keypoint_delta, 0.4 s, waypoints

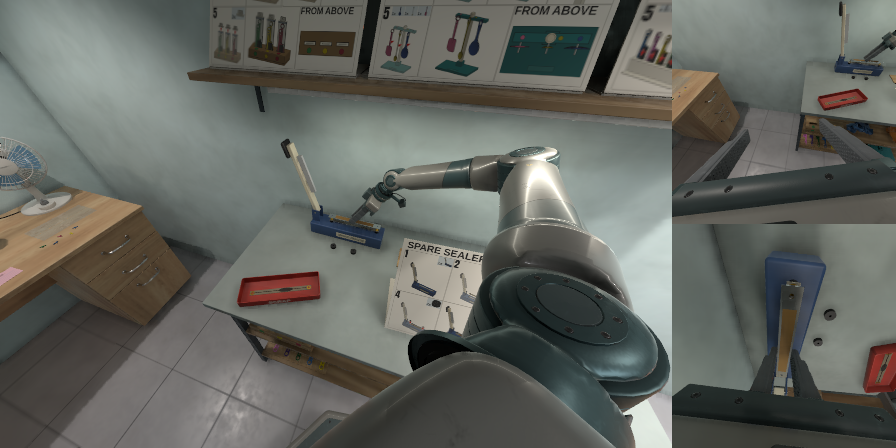R 76 622 699, -50 85 20, -38 -1 -93, 25. L -594 389 79, 8 64 77, 100 -9 -4, 128. Base. Head -36 43. Camera 732, 0 68 73, 100 0 0

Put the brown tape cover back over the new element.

R498510498494501480512501525 L500500500 B500500500
